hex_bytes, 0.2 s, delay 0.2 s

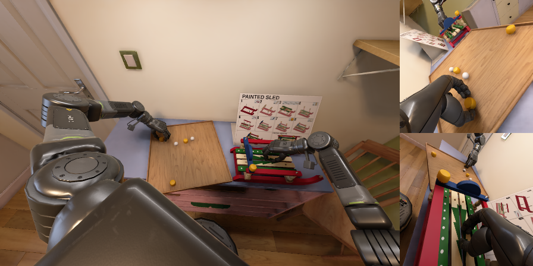R 347 579 336, 0 100 1, -83 -1 56, 15, tips 16 31 124, 24 61 125, 7 62 125, -10 40 66, -22 39 59. L -230 630 508, 0 100 -1, -99 0 15, 33, tips 15 -23 124, 24 -71 126, 6 -71 125, -10 -40 66, -21 -39 60. Base. Head 34 49. Camera 658, 0 75 66, 100 0 0

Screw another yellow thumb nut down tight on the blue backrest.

800800800800800800B6E8008008008008008008008008008008008008008008007FC7FD814800800800C207F87C77F98048537FF7F783C800800800800800800800800800800800800
